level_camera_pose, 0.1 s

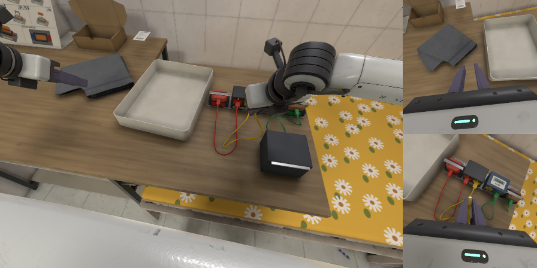R 163 385 362, -1 88 48, 99 -6 13, 12. L -373 330 428, 12 77 63, 98 0 -19, 28. Base. Head 11 54. Camera 491, 0 81 58, 100 0 0
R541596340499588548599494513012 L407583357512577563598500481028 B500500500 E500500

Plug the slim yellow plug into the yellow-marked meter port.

R549598344505585553600496497000
